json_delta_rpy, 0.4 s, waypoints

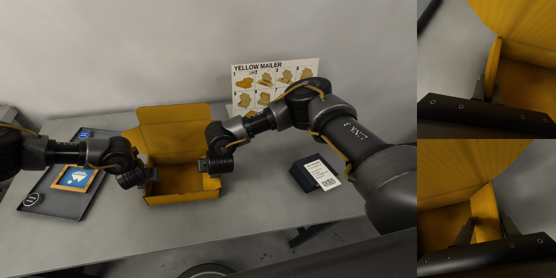R 515 -104 56, 47 1 -88, -8 -100 -6, 55. L 535 136 31, 45 -4 -89, -9 -100 0, 9. Base. Head -12 50. Camera 124 -15 709, 63 -13 -77, -20 -98 0

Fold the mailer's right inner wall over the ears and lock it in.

{"right": {"position": {"x": 2.9, "y": -13.4, "z": -22.0}, "rotation": {"roll": -3.2, "pitch": 0.4, "yaw": -0.5}}, "left": {"position": {"x": 1.6, "y": -0.7, "z": -4.3}, "rotation": {"roll": -0.2, "pitch": -1.4, "yaw": 0.1}, "grip": 0.06}, "base": {"forward": 0.1, "left": 0.0, "turn_left": 0.0}}
